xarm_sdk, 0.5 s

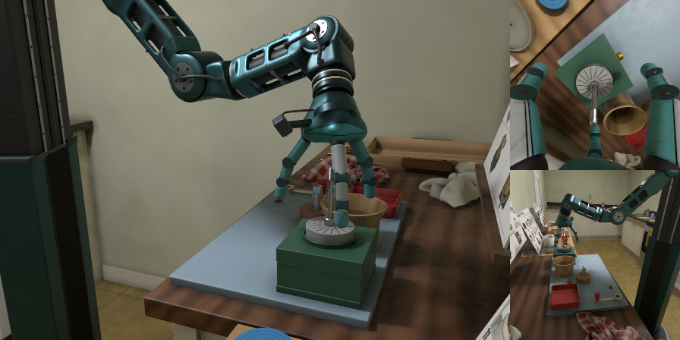R 508 -324 156, -1 -2 -100, -4 100 -2, 148, tips 0 -85 152, 72 42 153, -73 42 153. Base. Camera 411 -966 380, -3 96 -27, 100 2 -2
arm.set_servo_cartesian([507.7, -323.7, 156.2, -178.8, -0.6, -177.9])
arm.set_gripper_position(850)
arm.move_thumb(0.0, -84.7, 152.3)
arm.move_index(72.2, 41.7, 153.0)
arm.move_middle(-72.8, 42.0, 153.0)
base.move(0.0, 0.0, 0.0)

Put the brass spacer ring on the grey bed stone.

arm.set_servo_cartesian([506.3, -310.4, 229.7, -177.3, 3.4, -176.4])
arm.set_gripper_position(644)
arm.move_thumb(0.0, -66.3, 152.5)
arm.move_index(53.6, 30.7, 152.7)
arm.move_middle(-53.8, 30.9, 152.7)
base.move(0.1, 0.0, 0.0)
